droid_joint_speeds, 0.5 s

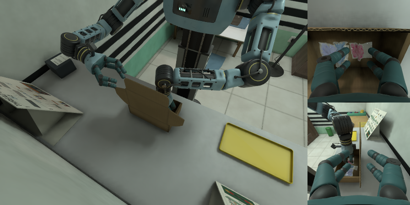R joints 32 37 -20 86 110 -83 20, 510 -138 241, 1 94 -34, 100 -1 -1, 39, tips 18 -28 131, 19 28 131, -19 28 131, -19 -28 132. L joints 53 17 -73 88 54 -92 -27, 446 27 48, 0 0 -100, 2 100 0, 41, tips 18 29 131, 19 -29 131, -19 -29 131, -19 29 131. Torso joints 792. Base. Camera 793 179 653, -50 -28 -82, -48 88 -1

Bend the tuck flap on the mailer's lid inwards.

[0.00, 0.00, 0.00, 0.00, 0.00, 0.00, 0.00, 0.64, 0.000, 0.000, 0.000, 0.000, 0.000, 0.000, 0.000, 0.000, 0.000, 0.000, 0.000, 0.000, 0.06, 0.42, 0.01, 0.73, -0.16, -0.07, 0.25, 0.64, 0.000, 0.000, 0.000, 0.000, 0.000, 0.000, 0.000, 0.000, 0.000, 0.000, 0.000, 0.000, 0.001, 0.000, 0.000, 0.000]
